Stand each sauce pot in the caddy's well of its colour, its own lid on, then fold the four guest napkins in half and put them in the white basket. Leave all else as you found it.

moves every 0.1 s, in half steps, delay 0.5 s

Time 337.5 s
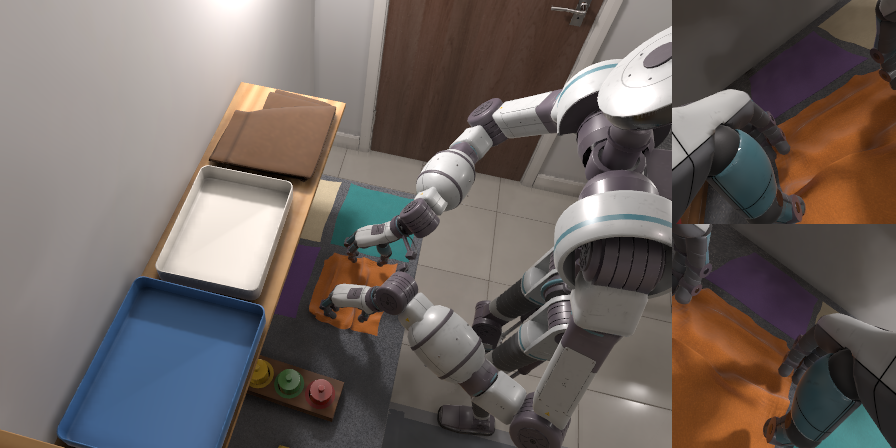C554 R538865484499600500402498522056t522520653i530596655m506596655e630810574 L523865437499600500596501471057t522483653i530406655m506406654e632833354

R500514500 L500514500m500499500
R500512500 L500512500
R500508500 L500508500
R500508500 L500506500
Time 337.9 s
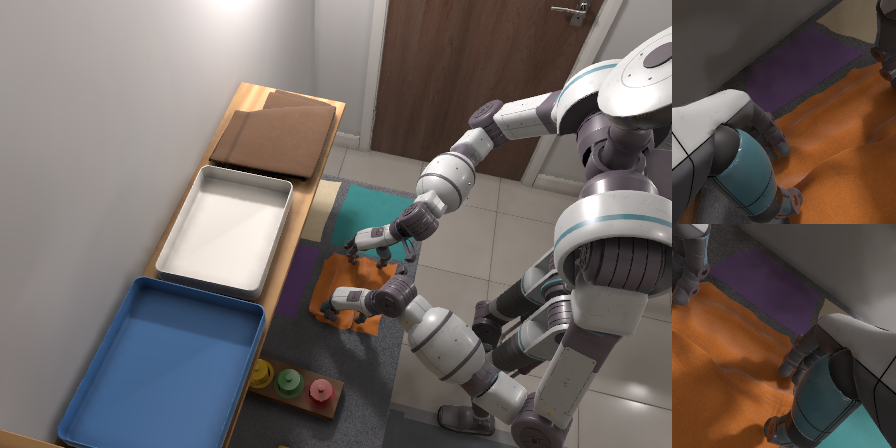C554 R538869484499600500403499523056t521520653i530596655m506596655e632811573 L523869437499600500596501472048t522476653i530408654m506406654e633833355

hold
R500508502t501499500 L500506500
hold
hold
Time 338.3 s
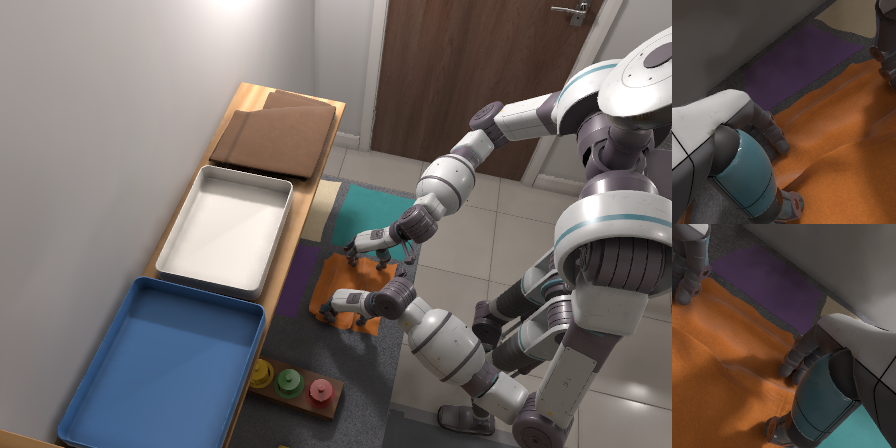C554 R538871483499600500403499523056t521520653i530596655m506596655e632812572 L523871437499600500596501472054t521479653i530405654m506405654e634833355

Rt500501500i500498500m500498500 Lt500499500i500501500m500502500
Rt500505500i500495500m500495500 Lt500495500i500504500m500505500
Ri500495500
Ri500494500m500495500 Li500504500m500505500
Rt500505500i500494500m500495500 Li500504500m500505500
Ri500494500m500495500 Lt500496500i500504500m500505500
